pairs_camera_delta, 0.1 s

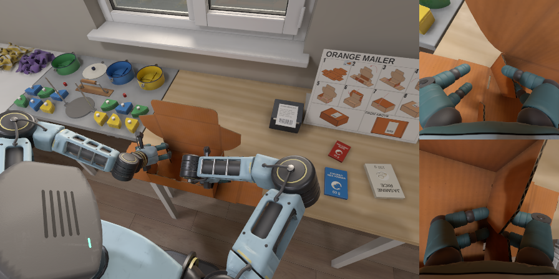R 36 143 904, 40 27 87, 92 -12 -38, 0, tips 18 -7 108, 19 9 108, -19 8 108, -19 -7 105. L -199 37 934, 26 -21 94, 95 -9 -29, 46, tips 19 26 115, 19 -37 120, -19 -38 120, -19 46 122. Base. Camera 821, -7 -58 -81

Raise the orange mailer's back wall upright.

R: position x=+1 y=+4 z=+6 rotation rx=-0.2 ry=+1.0 rz=-0.7 grip=-1 thumb thumb_x=+0 thumb_y=+3 thumb_z=-2 index index_x=+0 index_y=-6 index_z=-3 middle middle_x=+0 middle_y=-6 middle_z=-3 ring ring_x=+0 ring_y=+4 ring_z=-1 | L: position x=+3 y=+2 z=+6 rotation rx=-0.5 ry=-0.7 rz=+1.1 grip=+24 thumb thumb_x=+0 thumb_y=+34 thumb_z=+4 index index_x=+0 index_y=-1 index_z=+0 middle middle_x=+0 middle_y=-1 middle_z=+0 ring ring_x=+0 ring_y=+1 ring_z=-4 | base forward=+0 left=+0 turn_left=+0.0
